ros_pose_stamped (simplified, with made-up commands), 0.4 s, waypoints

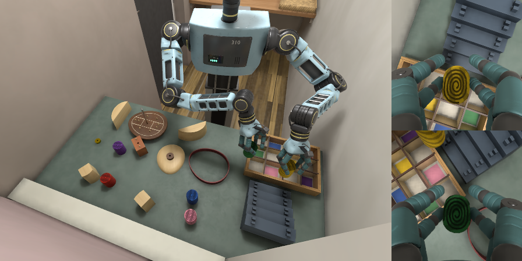R 447 164 1060, 35 36 -87, 73 -69 0, 31, tips 19 -24 131, 19 23 131, -19 24 131, -19 -23 131. L 523 305 1059, 50 7 -86, 14 -99 0, 31, tips 19 24 131, 19 -23 131, -19 -24 131, -19 24 131. Base. Camera 877 1 1769, -56 -11 -82, -15 99 -3
right_pose: {position: {x: 0.4475, y: 0.1639, z: 1.0598}, orientation: {x: -0.887, y: -0.383, z: -0.239, w: 0.101}}
right_gripper: {position: 0.0310}
right_thumb: {thumb_x: 0.0186, thumb_y: -0.0237, thumb_z: 0.1311}
right_index: {index_x: 0.0186, index_y: 0.0235, index_z: 0.1308}
right_middle: {middle_x: -0.0186, middle_y: 0.0235, middle_z: 0.1311}
right_ring: {ring_x: -0.0186, ring_y: -0.0234, ring_z: 0.1310}
left_pose: {position: {x: 0.5230, y: 0.3045, z: 1.0593}, orientation: {x: -0.963, y: -0.070, z: -0.260, w: 0.018}}
left_gripper: {position: 0.0306}
left_thumb: {thumb_x: 0.0188, thumb_y: 0.0235, thumb_z: 0.1314}
left_index: {index_x: 0.0186, index_y: -0.0233, index_z: 0.1309}
left_middle: {middle_x: -0.0186, middle_y: -0.0240, middle_z: 0.1313}
left_ring: {ring_x: -0.0186, ring_y: 0.0236, ring_z: 0.1313}
base: {forward: 0.0000, left: 0.0000, turn_left: 0.000}

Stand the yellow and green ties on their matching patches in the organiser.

right_pose: {position: {x: 0.4475, y: 0.1637, z: 1.0599}, orientation: {x: -0.887, y: -0.383, z: -0.239, w: 0.101}}
right_gripper: {position: 0.0316}
right_thumb: {thumb_x: 0.0186, thumb_y: -0.0239, thumb_z: 0.1312}
right_index: {index_x: 0.0186, index_y: 0.0233, index_z: 0.1307}
right_middle: {middle_x: -0.0186, middle_y: 0.0220, middle_z: 0.1303}
right_ring: {ring_x: -0.0186, ring_y: -0.0216, ring_z: 0.1308}
left_pose: {position: {x: 0.5230, y: 0.3044, z: 1.0595}, orientation: {x: -0.963, y: -0.070, z: -0.260, w: 0.018}}
left_gripper: {position: 0.0308}
left_thumb: {thumb_x: 0.0188, thumb_y: 0.0233, thumb_z: 0.1316}
left_index: {index_x: 0.0186, index_y: -0.0233, index_z: 0.1314}
left_middle: {middle_x: -0.0186, middle_y: -0.0215, middle_z: 0.1308}
left_ring: {ring_x: -0.0186, ring_y: 0.0217, ring_z: 0.1303}
base: {forward: -0.0032, left: -0.0058, turn_left: 0.042}
